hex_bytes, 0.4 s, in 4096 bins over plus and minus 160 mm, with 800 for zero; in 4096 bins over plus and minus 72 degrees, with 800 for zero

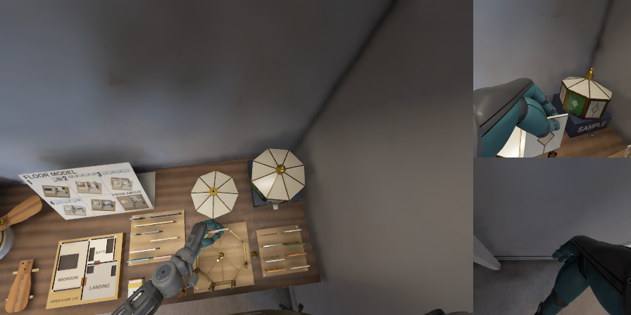R 257 1114 -344, -33 93 19, 83 38 -40, 96, tips 15 -12 123, 21 106 124, 4 106 125, -13 107 122. L -60 762 7, 71 69 16, 6 17 -98, 0, tips 16 -41 124, 21 -55 126, 4 -52 125, -12 -49 121. Base. Head -7 69. Camera 1741, 0 93 36, 100 0 0

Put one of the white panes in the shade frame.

8008008008008008000008008008008008008008008008008008008007757F57ED8097F780CFE9800800800800800800800800800800800800800800800800800
